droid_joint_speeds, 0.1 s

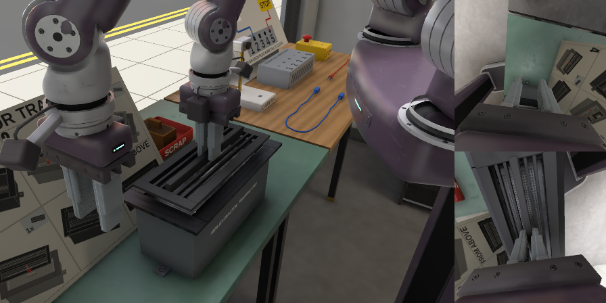R joints -36 38 20 96 0 27 -32, 387 44 174, -1 -1 -100, -93 38 0, 12. L joints 14 33 21 88 0 38 -126, 480 298 227, 0 0 -100, 93 -37 0, 34. Torso joints 823. Base. Camera 280 647 549, 11 -84 -52, -99 -15 4

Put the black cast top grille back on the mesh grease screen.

[0.00, 0.10, 0.06, -0.03, 0.00, -0.12, 0.00, 1.00, 0.00, 0.00, 0.00, 0.00, 0.00, 0.00, 0.00, 0.64, 0.000, 0.000, 0.000, 0.00]
